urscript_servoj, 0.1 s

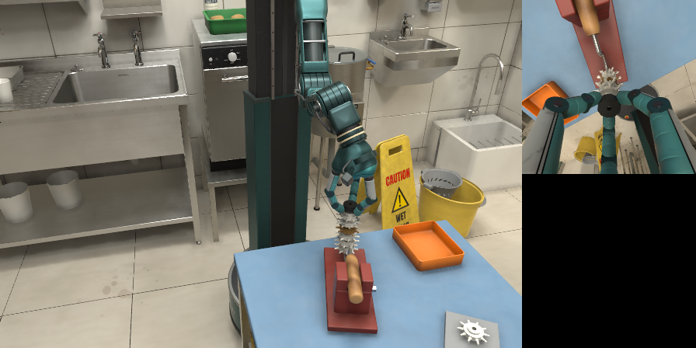R joints 21 31 82 23 -80 145, 595 -146 1028, 0 0 -100, -96 -28 0, 25, tips 0 -21 152, 18 11 152, -18 10 153. Torso joints 830. Base. Camera 1274 -640 1591, -80 33 -50, 39 92 -2
servoj([0.3667, 0.5487, 1.4337, 0.4092, -1.3975, 2.5353])
rq_move(211)
set_thumb([0.000, -0.021, 0.152])
set_index([0.018, 0.011, 0.152])
set_middle([-0.018, 0.010, 0.153])
set_torso([0.830])
set_base([0.000, 0.000, 0.0000])

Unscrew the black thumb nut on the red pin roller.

servoj([0.4116, 0.6350, 1.2734, 0.6398, -1.5871, 2.0663])
rq_move(238)
set_thumb([0.000, -0.008, 0.146])
set_index([0.002, 0.002, 0.143])
set_middle([-0.001, 0.000, 0.144])
set_base([0.000, 0.000, 0.0002])
